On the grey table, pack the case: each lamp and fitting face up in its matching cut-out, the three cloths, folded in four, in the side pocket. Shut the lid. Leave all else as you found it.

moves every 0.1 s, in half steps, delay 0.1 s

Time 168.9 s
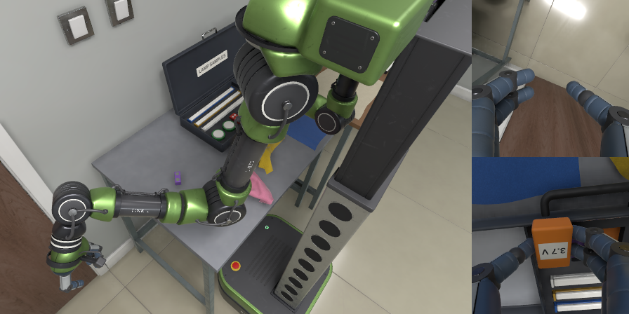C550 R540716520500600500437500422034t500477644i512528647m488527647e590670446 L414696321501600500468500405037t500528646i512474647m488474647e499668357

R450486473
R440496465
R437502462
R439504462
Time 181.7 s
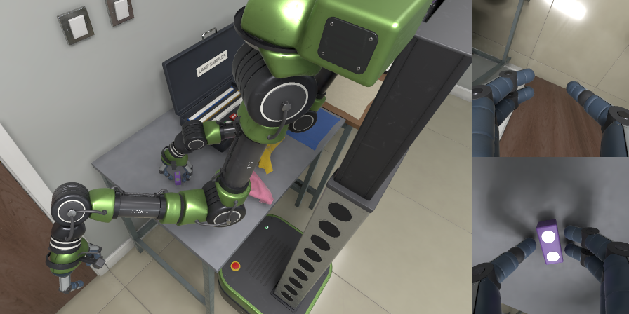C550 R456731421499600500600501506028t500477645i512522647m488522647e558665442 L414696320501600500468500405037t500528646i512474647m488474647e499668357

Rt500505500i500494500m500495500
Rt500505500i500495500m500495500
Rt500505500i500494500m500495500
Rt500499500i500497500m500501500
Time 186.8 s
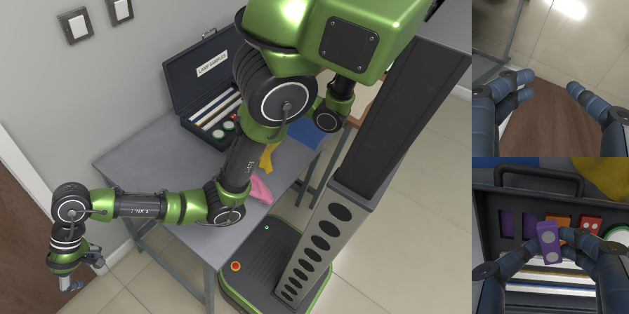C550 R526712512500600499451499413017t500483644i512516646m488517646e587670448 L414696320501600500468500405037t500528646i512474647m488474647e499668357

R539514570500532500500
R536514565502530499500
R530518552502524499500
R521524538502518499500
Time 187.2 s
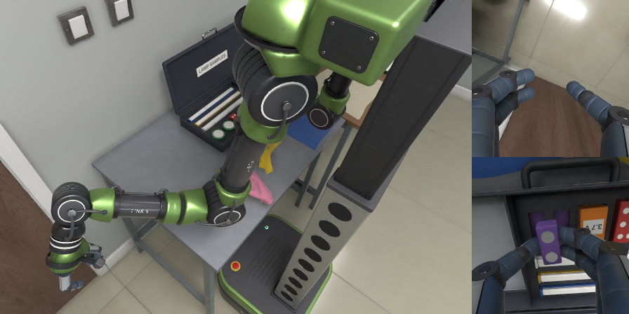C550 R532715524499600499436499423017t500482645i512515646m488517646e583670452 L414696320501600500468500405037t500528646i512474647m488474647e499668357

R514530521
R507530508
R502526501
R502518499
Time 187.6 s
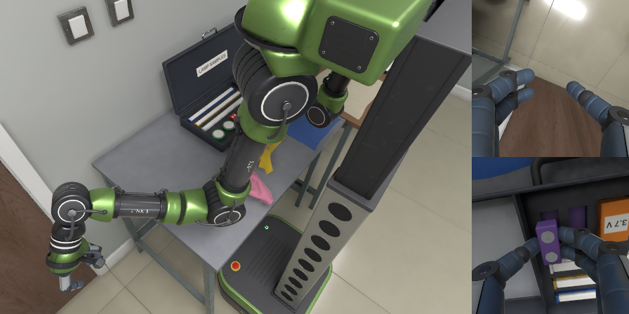C550 R533720526500600500433500426017t500482645i512515646m488517646e583670453 L414696320501600500468500405037t500528646i512474647m488474647e499668357

R502510499
hold
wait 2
R501502498
R503504497500502500500
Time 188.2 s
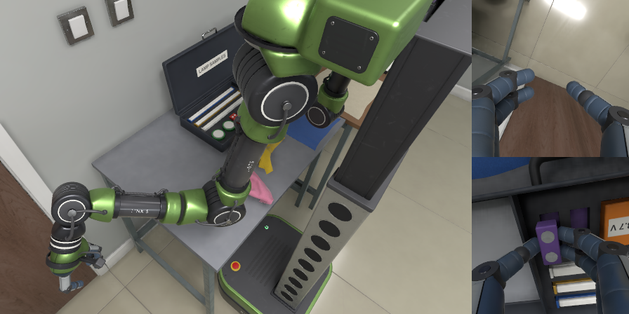C550 R533721526500600500433500426017t500482645i512515646m488517646e583670452 L414696320501600500468500405037t500528646i512474647m488474647e499668357

R503508495
R503512495
R503514495
R503514497
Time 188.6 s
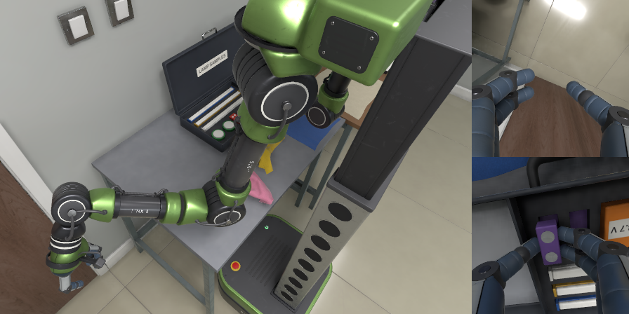C550 R533723526500600500432500426017t500482645i512515646m488517646e583670452 L414696320501600500468500405037t500528646i512474647m488474647e499668357

R503510497
R502508499
R502504499
hold
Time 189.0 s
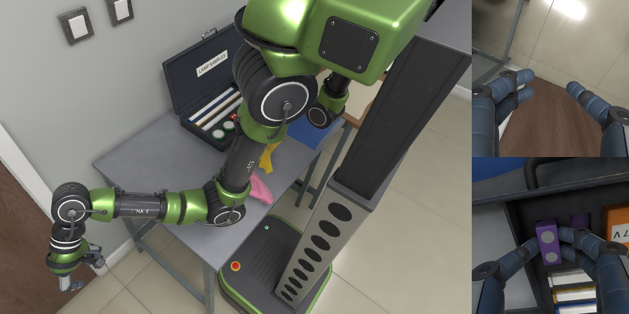C550 R534725525500600500432500426017t500482645i512515646m488517646e583670452 L414696320501600500468500405037t500528646i512474647m488474647e499668357

hold
Rt500510497i500492497m500492498
Rt500503499i500497499m500497499
Rt500499500i500501500m500501500
Rt500498500i500502500m500502500
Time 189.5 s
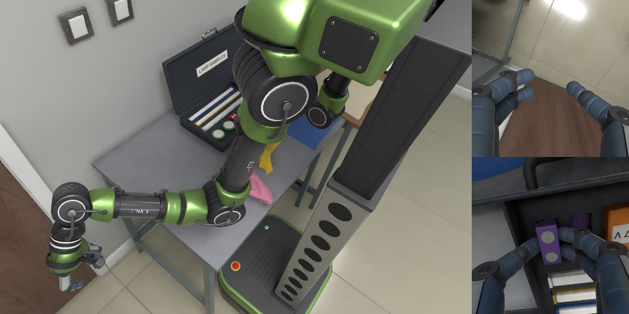C550 R533725525500600500432500426018t500482645i512516646m488518646e583670452 L414696320501600500468500405037t500528646i512474647m488474647e499668357

Rt500498500
Rt500498500
hold
Rt500498500
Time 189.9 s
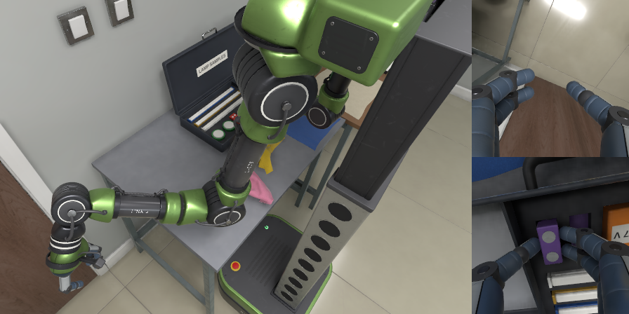C550 R533725525500600500432500426021t500481645i512518646m488520646e583670452 L414696320501600500468500405037t500528646i512474647m488474647e499668357

hold
Rt500497501
hold
Rt500496501
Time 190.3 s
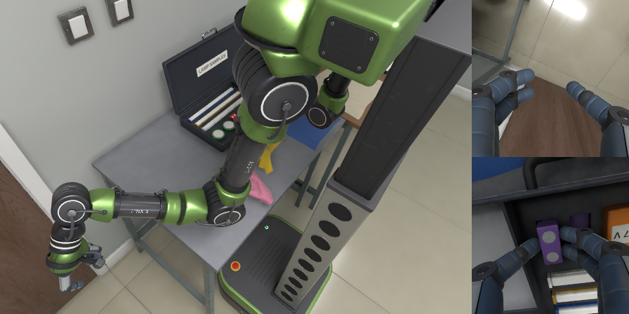C550 R533725525500600500432500426021t500481644i512518646m488520646e583670452 L414696320501600500468500405037t500528646i512474647m488474647e499668357

hold
hold
hold
Rt500496501
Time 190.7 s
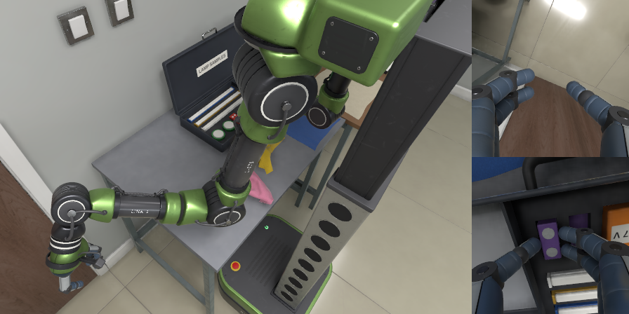C550 R533725525500600500432500426021t500480645i512518646m488519646e583670452 L414696320501600500468500405037t500528646i512474647m488474647e499668357

R502496501 L498498499
R502490501t500495501 L490496493
R502480501500498500500 L473494485
R502466499 L454494478
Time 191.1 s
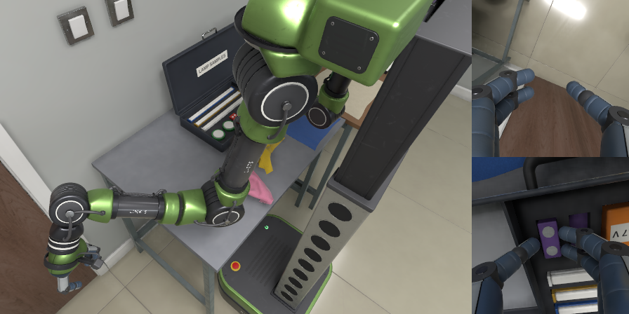C550 R533723525500600500433500426024t500478645i512518646m488519646e583670452 L412696319501600500468500405037t500528646i512474647m488474647e496668357

R502456493500494500500 L435494471
R499452482500490500500t500502500i500502500 L422492462
R495456462500480500500i500503500m500501500 L419492459
R493460442500470500500 L422492462
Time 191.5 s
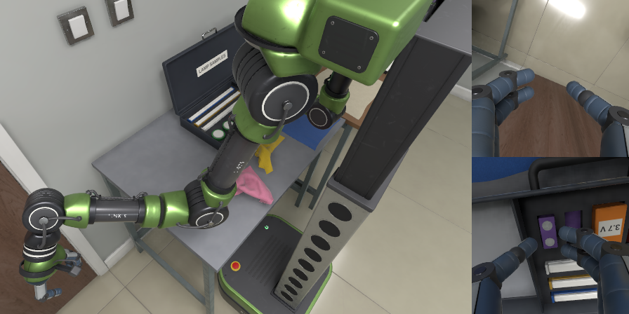C550 R533716523500600500437500422025t500477645i512519646m488519646e585670450 L399695314501600500468501405037t500528646i512474647m488474647e484663353

R491464426500462500500 L435492469499500502500
R490466415498458501500m500501500 L453492476
R489468412498456501500 L473492485
R491470411498456501500 L488494493
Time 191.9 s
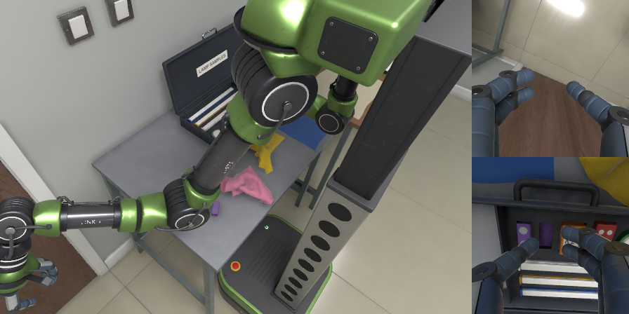C550 R531710509500600500457500410025t500478645i512521646m488521646e593670444 L390694309501600500468500405037t500528646i512474647m488474647e475659350

R488474410498454501500
R484480409498454501500 L500498500501500502500
R479488408498454501500
R477496409498456501500
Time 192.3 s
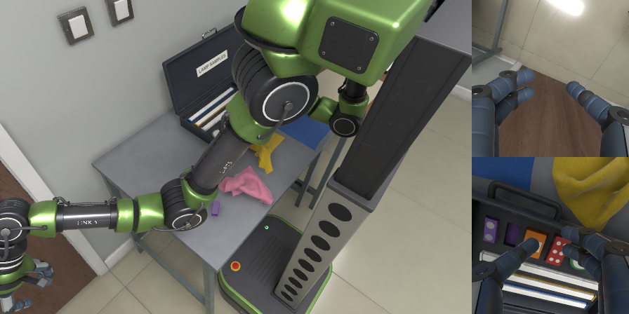C550 R527706493501600500483500401025t500478645i512521646m488521646e602669442 L389694309500600500468500405037t500528646i512474647m488474647e475659349

R475500407499456502500
R473502408499456502500
R472502406498454501500
R472502406498454501500
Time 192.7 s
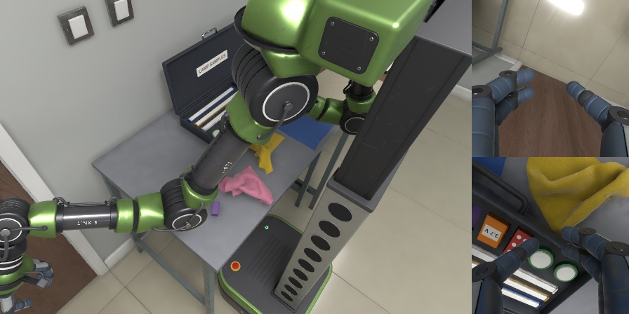C550 R522706477500600501510500401025t500478645i512521646m488521646e608668446 L389694309500600500468500405037t500528646i512474647m488474647e475659349

R472502406498454501500
R473502408498456501500
R472504406498456501500
R472504406498456501500
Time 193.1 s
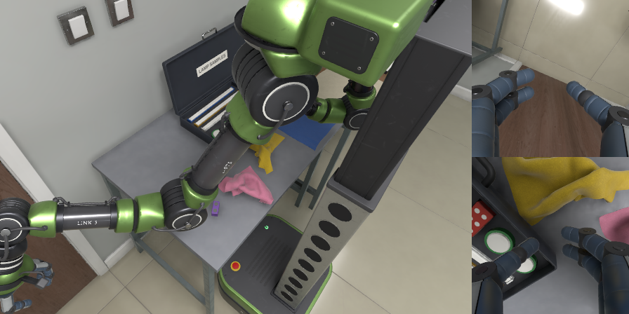C550 R518706463501600501534500406025t500478645i512521646m488521646e608667450 L389694309500600500468500405037t500528646i512474647m488474647e475659349

R472502406498454501500
R472502406498454501500
R472502406498454501500
R472502406498454501500
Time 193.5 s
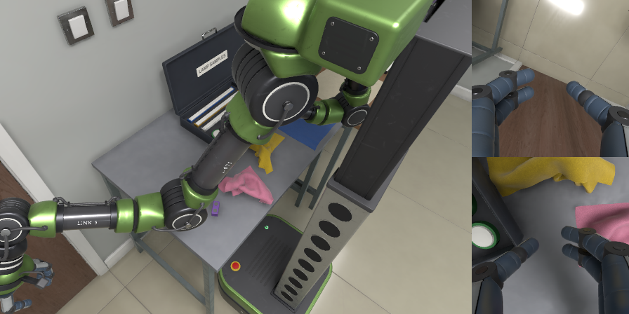C550 R512707444501600501561500421025t500478645i512521646m488521646e604668454 L389694309500600500468500405037t500528646i512474647m488474647e475659349

R472502406498456501500
R472502406498456501500
R472502406498456501500
R472502406498454501500
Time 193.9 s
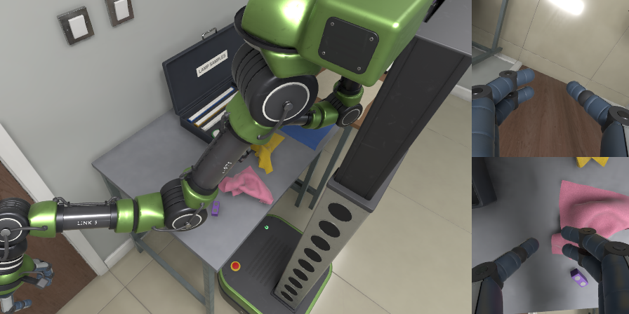C550 R507707428501600501580500440025t500478645i512521646m488521646e596669454 L389694309500600500468500405037t500528646i512474647m488474647e475659349

R473504408498456501500
R474506410498458501500
R473512416498462501500
R473520422498468501500
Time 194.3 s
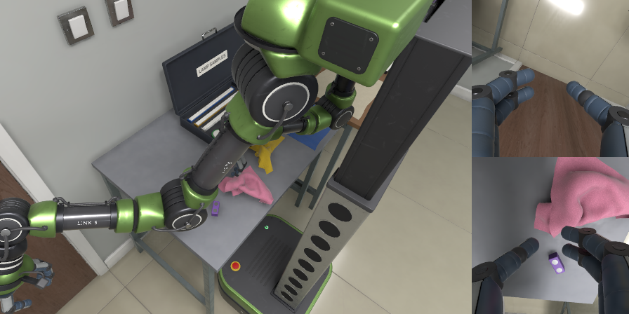C550 R501709412501600501592500462025t500478645i512521646m488521646e589670451 L389694309500600500468500405037t500528646i512474647m488474647e475659349

R472528427498472501500
R471534429498476501500
R472536433498478501500
R473534435498478501500
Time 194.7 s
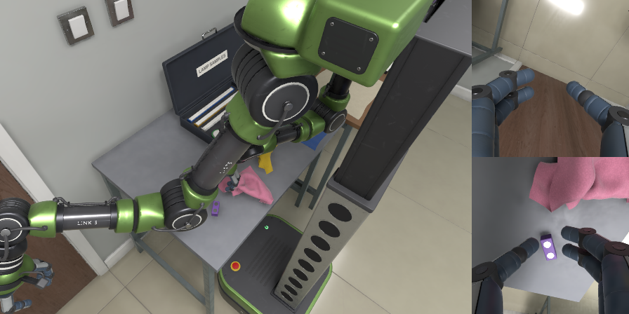C550 R496714399501600501597500477025t500478645i512521646m488521646e582670446 L389694309500600500468500405037t500528646i512474647m488474647e475659349

R478530446498482501500
R484522459498486501500
R490514474
R496506487499496502500
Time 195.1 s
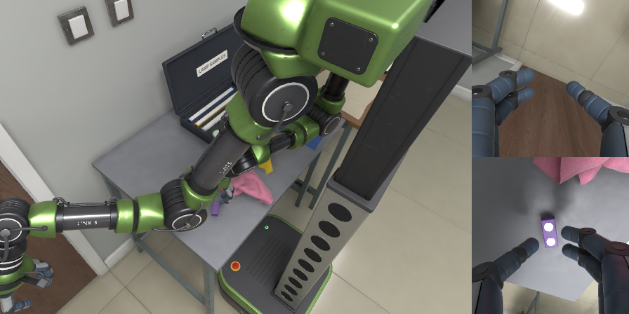C550 R492719391501600500599499486025t500478645i512521646m488521646e577669442 L389694309500600500468500405037t500528646i512474647m488474647e475659349

hold
hold
hold
R502502499499498498500t500496500i500504500m500504500
R502508499498498494500
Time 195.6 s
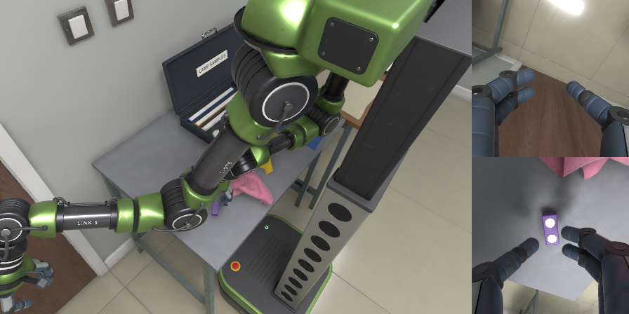C550 R492719391500600500599500487026t500478645i512521646m488521646e577669442 L389694309500600500468500405037t500528646i512474647m488474647e475659349

R502516499497498490500
R502524499499496488500
R504530499499496488500
R504530499499496490500
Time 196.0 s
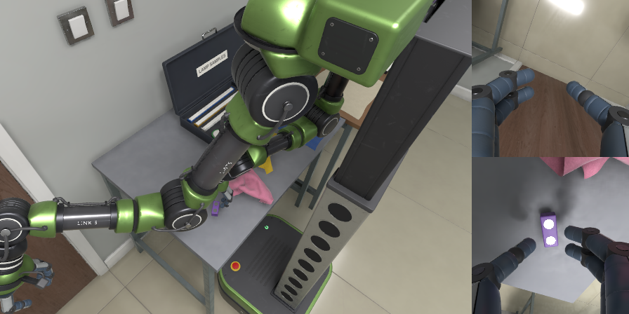C550 R492722390506600499599494488033t500474645i512525646m488525646e575669441 L389694309500600500468500405037t500528646i512474647m488474647e475659349

R504528499
R502526499499498496500
R502524499499500498500
R502522499
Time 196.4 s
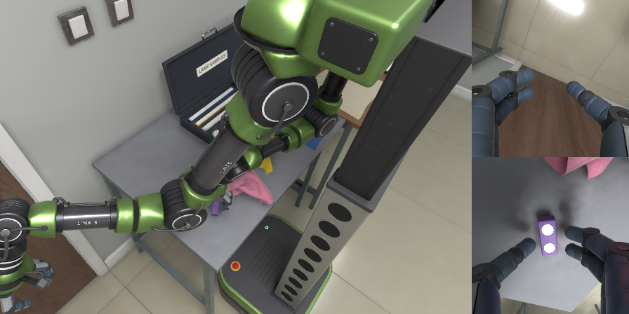C550 R492728390510599499599490490033t500474645i512525646m488525646e574669440 L389694309500600500468500405037t500528646i512474647m488474647e475659349

R502516499
R502512501
hold
hold
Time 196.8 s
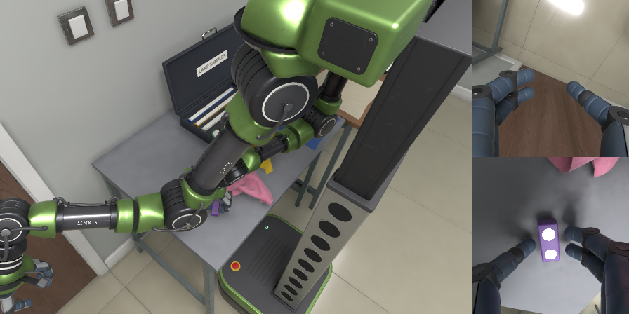C550 R492731390511599499599489490033t500474645i512525646m488525646e574669440 L389694309500600500468500405037t500528646i512474647m488474647e475659349

hold
Rt500504500i500496500m500496500
Rt500505500
Ri500496500m500496500
Rt500505500i500496500m500496500
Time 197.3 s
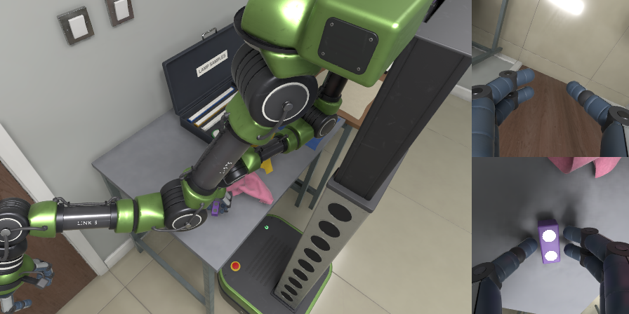C550 R492731390510599499599490490027t500478645i512522646m488522646e574669440 L389694309500600500468500405037t500528646i512474647m488474647e475659349

Rt500505500i500496500m500496500
Rt500505500i500496500m500496500
Rt500502500i500495500m500496500
Rt500503499i500498500m500499500
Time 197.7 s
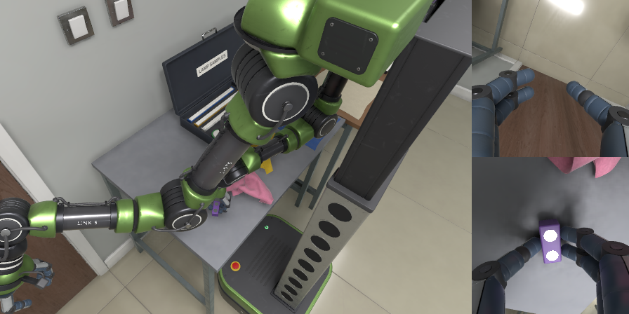C550 R492731390510599499599490490019t500482646i512518647m488518647e574669440 L389694309500600500468500405037t500528646i512474647m488474647e475659349

Rt500507497i500495498m500495498
Rt500512495i500492497m500492497
Rt500513495i500491497m500491497
Ri500490497m500490497
hold
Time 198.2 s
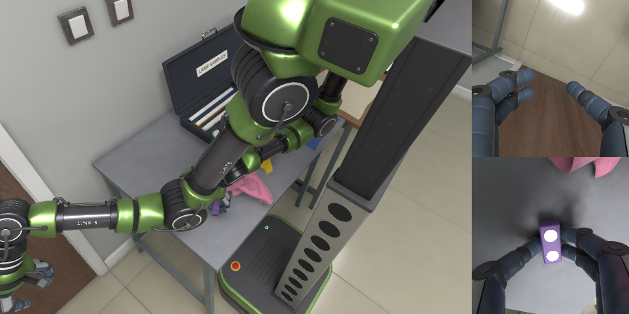C550 R492731390510599499599490490017t500483645i512518647m488518646e574669440 L389694309500600500468500405037t500528646i512474647m488474647e475659349

hold
R502492499
R502484501500502500500
R503470503500504500500
R506460507500506500500
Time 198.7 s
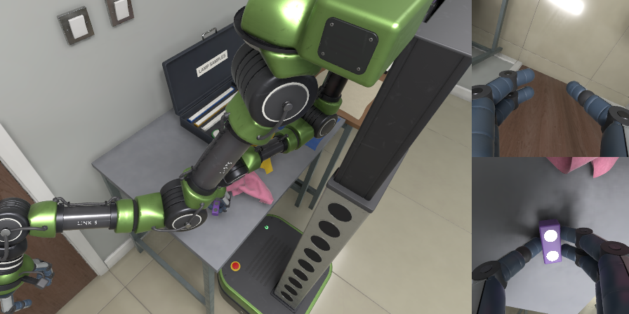C550 R492728390510599499599490489017t500483645i512518647m488518646e574669440 L389694309500600500468500405037t500528646i512474647m488474647e475659349

R511450524500512500500
R516446541500518500500
R523444564500526500500
R530446581500530500500
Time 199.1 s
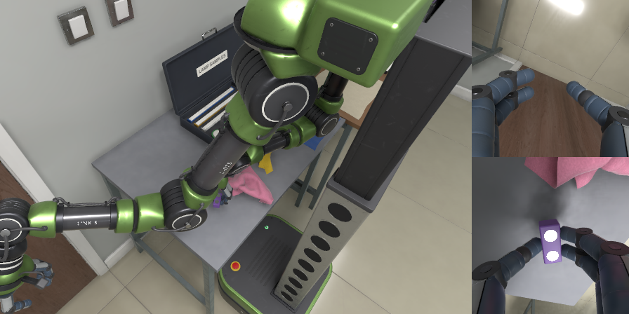C550 R494720396510599497597490479017t500483645i512518647m488517646e577670443 L389694309500600500468500405037t500528646i512474647m488474647e475659349

R533450590502534499500
R534456594502536499500
R532466595502538499500
R528478596502540499500
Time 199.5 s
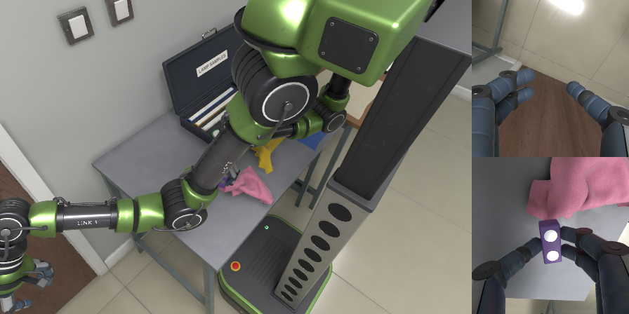C550 R500712412509599495591490459017t500483645i512518647m488517646e585670449 L389694309500600500468500405037t500528646i512474647m488474647e475659349

R526488595502542499500
R526494595502544499500
R528498594502546499500
R528500594500546500500
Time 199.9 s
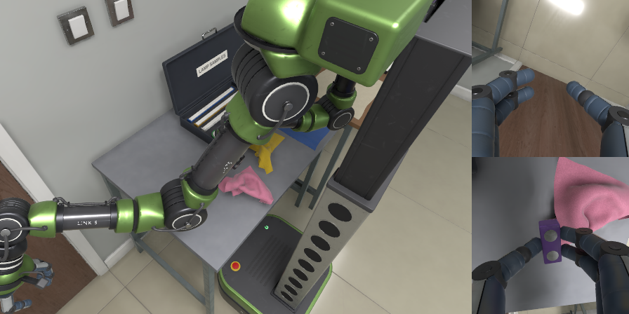C550 R504710429508599493577489437017t500483645i512518647m488517646e593670451 L389694309500600500468500405037t500528646i512474647m488474647e475659349

R527500592500546500500
R525500593502546499500
R525498593502546499500
R526500595502546499500
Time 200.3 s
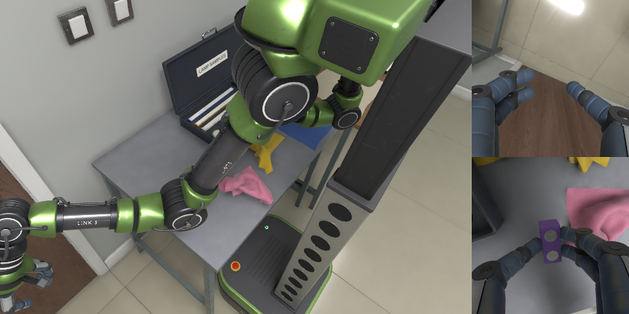C550 R508711445506599491557489418017t500483645i512518647m488517646e598669451 L389694309500600500468500405037t500528646i512474647m488474647e475659349

R526500595502544499500
R526498595502544499500
R528500594502546499500
R528500594502546499500
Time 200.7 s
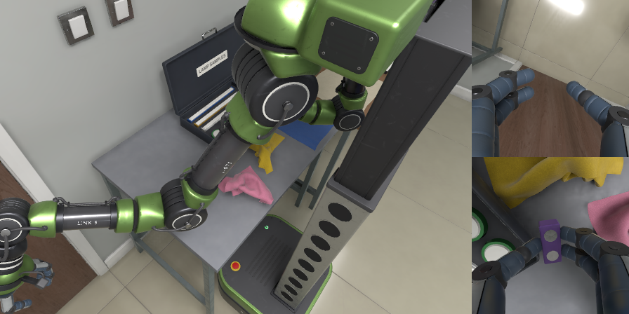C550 R512710461503599489532489406017t500483645i512518647m488517646e601669449 L389694309500600500468500405037t500528646i512474647m488474647e475659349

R526500595502546499500
R525498593502544499500
R525498593502544499500
R526500595502546499500
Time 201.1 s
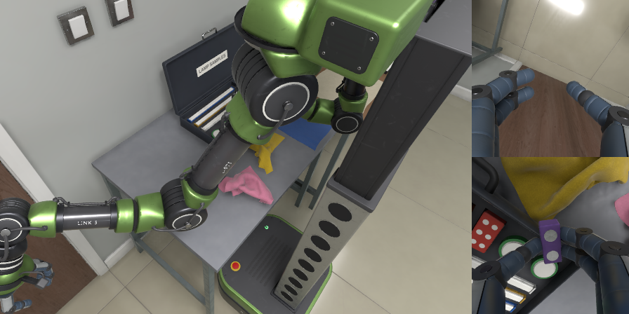C550 R516710477501599489506489401017t500483645i512518647m488517646e599669446 L389694309500600500468500405037t500528646i512474647m488474647e475659349

R526500595502546499500
R526500595502546499500
R527500592502544499500
R526502590502544499500
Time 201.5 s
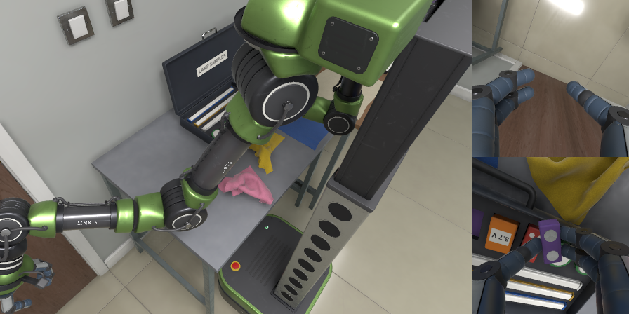C550 R520711494498599489478489403017t500483645i512518647m488517646e594670445 L389694309500600500468500405037t500528646i512474647m488474647e475659349

R527506586502544499500
R527510584502544499500
R527514579502544499500t500511496i500489496m500490496
R528516575502542499500
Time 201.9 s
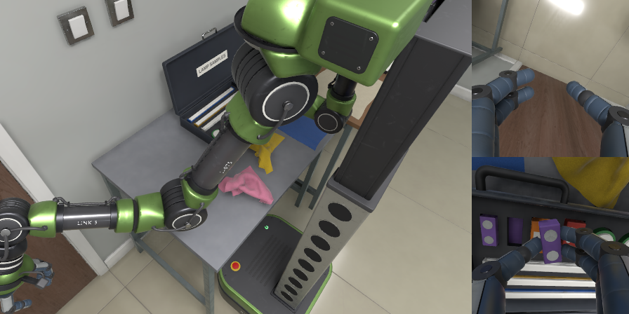C550 R525712509495599490454489412017t500483645i512518647m488517646e588670448 L389694309500600500468500405037t500528646i512474647m488474647e475659349

R524520562500534500500
R518524547500526500500
R512530528500516500500
R508530514
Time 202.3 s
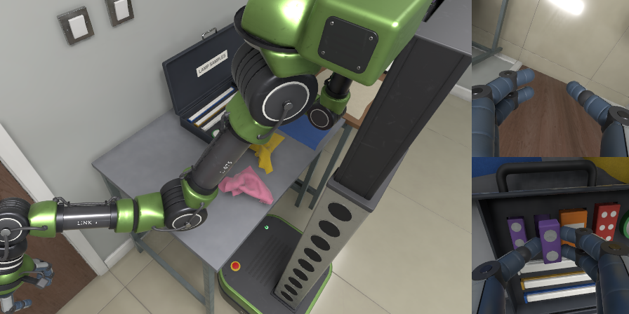C550 R528717518494599491439489422017t500483645i512517646m488517646e584670451 L389694309500600500468500405037t500528646i512474647m488474647e475659349

R506526505
R502518501
R502510499
hold
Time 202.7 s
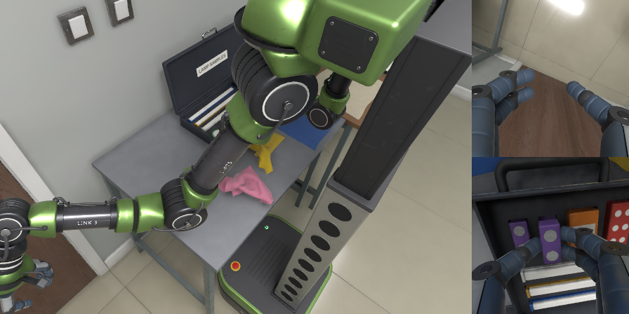C550 R528720518494599491438489422017t500483645i512517646m488517646e584670451 L389694309500600500468500405037t500528646i512474647m488474647e475659349

hold
hold
R502502499
R502504501
R501506502502500499500
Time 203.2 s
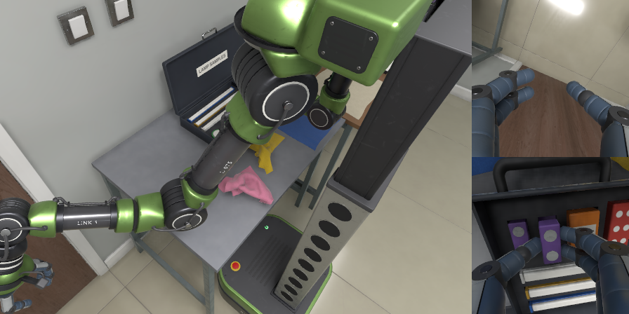C550 R528721518494599491438489422017t500483645i512517646m488517646e584670451 L389694309500600500468500405037t500528646i512474647m488474647e475659349

R501508502
R500510500
R500512500
R502512499
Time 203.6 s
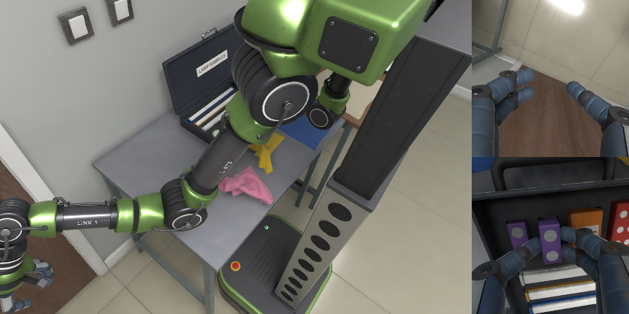C550 R528723518494600492438490422017t500483645i512517646m488517646e584670451 L389694309500600500468500405037t500528646i512474647m488474647e475659349

R502510499
R502508501
hold
hold
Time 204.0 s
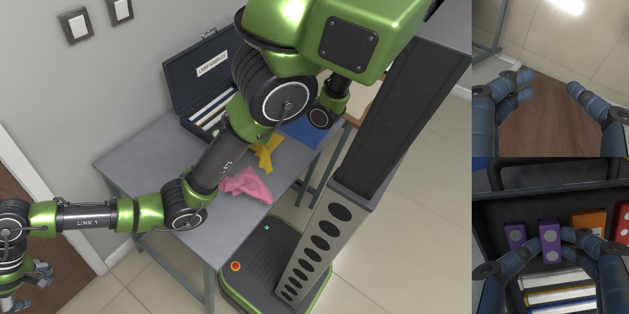C550 R528724518494600492438490422017t500483645i512517646m488517646e584670451 L389694309500600500468500405037t500528646i512474647m488474647e475659349

R502500499
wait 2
Rt500505498i500495498m500495498
Rt500501500i500499500m500499500
Rt500499500i500502500m500501500
Rt500499500m500502500
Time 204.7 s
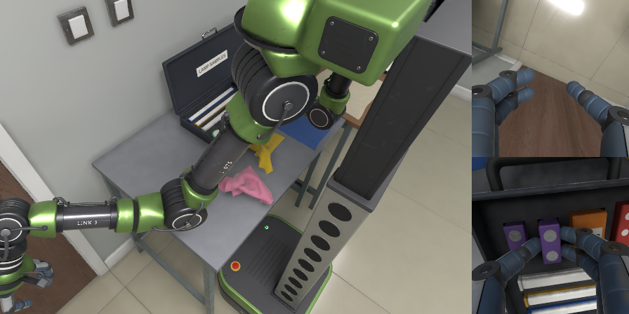C550 R528724518494600492438490422019t500482645i512518647m488518646e584670451 L389694309500600500468500405037t500528646i512474647m488474647e475659349

hold
hold
hold
hold
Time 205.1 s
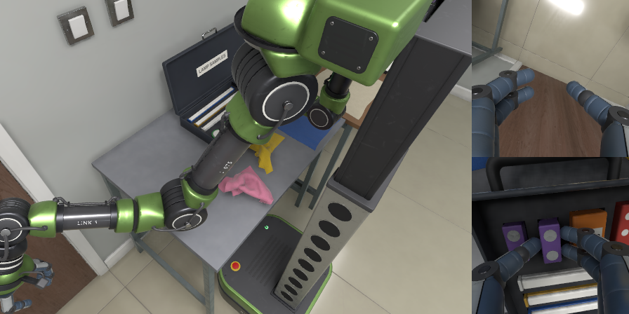C550 R528724518494600492438490422021t500481645i512519646m488520646e584670451 L389694309500600500468500405037t500528646i512474647m488474647e475659349

Rm500499500
hold
R502496501 L508498506500502500500
R502490501 L515498516500508500500
R502478501500498500500t500499500 L527496534500516500500
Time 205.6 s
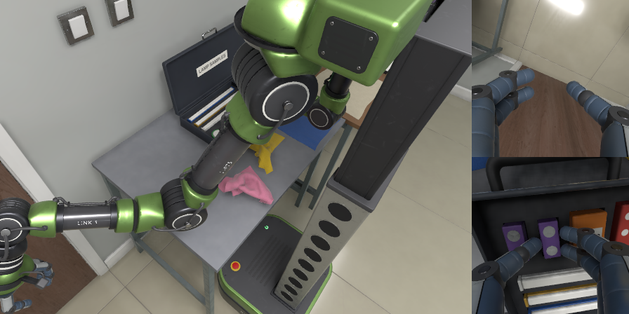C550 R528724518494600492438490422021t500481645i512519646m488519646e584670451 L389694309500600500468500405037t500528646i512474647m488474647e475659349

R504466499500496500500 L540496553500526500500
R503458497502494499500m500501500 L553496568500534500500
R503452495502490499500t500499500 L561496580500540500500
R501452489502482499500 L565496585500542500500
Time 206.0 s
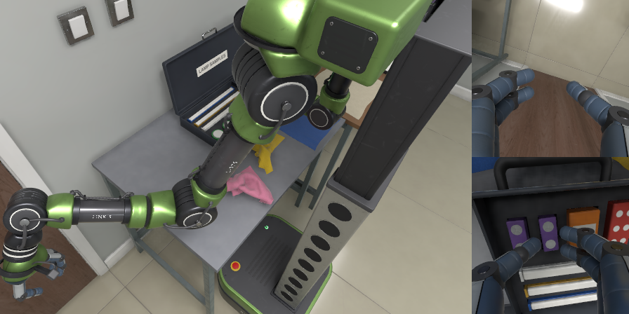C550 R528718518494600493440491421022t500480645i512519646m488519646e584670451 L396694318500600500453500412037t500528646i512474647m488474647e486664355

R501456481504472499500 L565496587500544500500
R498462473504464499500 L567498587500544500500
R499464467506460498500 L566498585502544499500
R498466463504458499500 L566498585502544499500
